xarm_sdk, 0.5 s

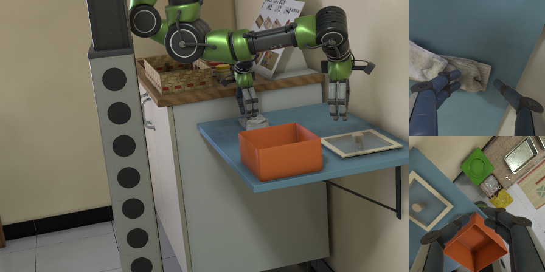R 437 -289 166, 0 0 -100, -52 -85 0, 24, tips 0 -21 145, 12 20 146, -12 20 146. L 289 285 39, 2 -7 -100, -21 97 -7, 56, tips 0 37 146, 12 -36 147, -12 -36 147. Base. Camera -41 -1773 611, 8 95 -30, 99 -12 -10
right.set_servo_cartesian([436.7, -289.3, 165.7, 180.0, -0.1, -31.4])
right.set_gripper_position(162)
right.move_thumb(0.0, -21.1, 145.2)
right.move_index(11.5, 20.2, 146.2)
right.move_middle(-11.5, 19.8, 146.4)
left.set_servo_cartesian([289.1, 285.5, 39.2, -176.0, 0.3, -167.6])
left.set_gripper_position(377)
left.move_thumb(0.0, 37.1, 145.8)
left.move_index(11.5, -35.9, 146.5)
left.move_middle(-11.5, -36.1, 146.7)
base.move(0.0, 0.0, 0.0)

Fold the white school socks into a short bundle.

right.set_servo_cartesian([436.9, -289.2, 165.6, 180.0, 0.0, -31.4])
right.move_thumb(0.0, -21.5, 144.8)
right.move_index(11.5, 20.7, 146.0)
right.move_middle(-11.5, 19.7, 146.4)
left.set_servo_cartesian([290.6, 288.0, 18.8, -176.0, 0.0, -171.6])
left.set_gripper_position(247)
left.move_thumb(0.0, 26.4, 145.8)
left.move_index(11.5, -26.3, 146.6)
left.move_middle(-11.5, -26.5, 146.8)
base.move(0.1, 0.0, 0.0)
